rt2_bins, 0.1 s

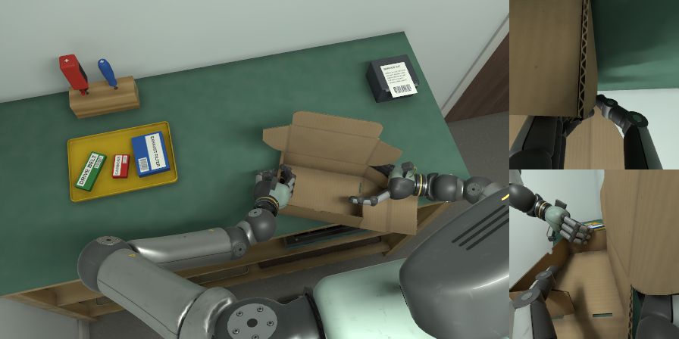R 450 -129 894, 38 92 -10, 92 -38 -4, 109, tips 0 -63 145, 23 62 147, 0 63 147, -23 63 147. L 510 74 891, 73 -39 -56, 50 86 4, 4, tips 0 9 143, 23 -15 146, 0 -13 146, -23 -5 143. Base. Camera 48 245 2004, 40 -9 -91, -22 -98 0

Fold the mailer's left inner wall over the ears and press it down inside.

0 128 128 128 128 128 128 44 128 130 128 128 128 128 128 128 128 128 127 128 128 128 128 128 128 128 255 128 128 128 128 128 128 128 128 128 128 128 128 128 128 128
